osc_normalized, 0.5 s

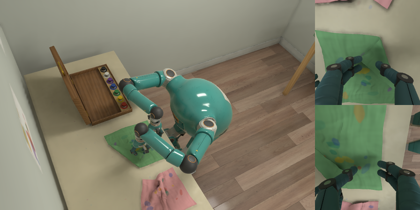R 387 85 67, 6 3 -100, -100 1 -6, 46, tips 0 -32 146, 12 31 147, -12 31 146. L 498 142 68, -1 1 -100, 100 -3 -1, 30, tips 0 27 146, 12 -20 147, -12 -20 147. Base. Camera 906 870 1554, -35 -52 -78, -88 47 8

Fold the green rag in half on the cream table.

[0.000, 0.000, 0.000, 0.000, 0.000, 0.000, 0.27, 0.000, 0.000, 0.000, 0.000, 0.000, 0.000, 0.000, 0.000, 0.000, 0.000, 0.000, 0.000, 0.000, 0.000, 0.000, 0.86, 0.000, -0.057, 0.000, 0.000, 0.054, 0.001, 0.000, 0.054, 0.001, 0.000, 0.000, 0.000]
